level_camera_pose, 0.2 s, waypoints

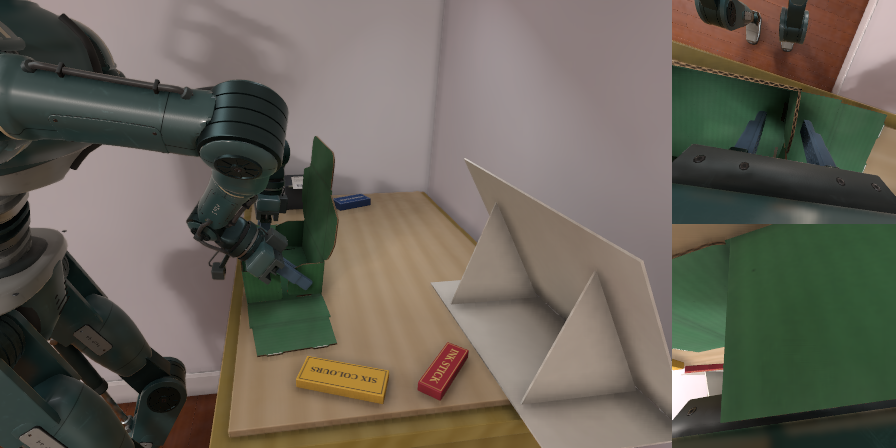R -60 409 699, 72 68 17, -22 0 97, 2. L -170 415 886, -16 99 -4, -22 1 98, 49. Base. Camera 1237, 0 39 92, 100 0 0
R485602425572568517478500597002 L458604471484599496478501598049 B500500500

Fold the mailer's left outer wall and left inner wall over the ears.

R485605424573566516478500598000 L458604471484599496478500598062
